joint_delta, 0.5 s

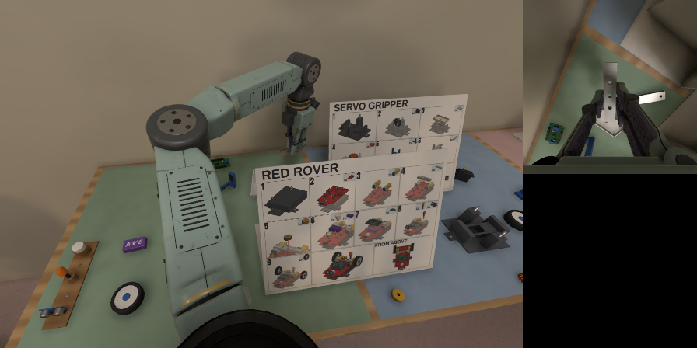R joints -19 103 92 74 78 90 4, 812 -197 109, 3 -1 -100, -86 -51 -2, 19. Torso joints 621. Base. Head -8 45. Camera 237 -11 573, 70 -10 -71, -14 -99 0

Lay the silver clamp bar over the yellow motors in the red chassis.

R435572435593522450454490 B500500500
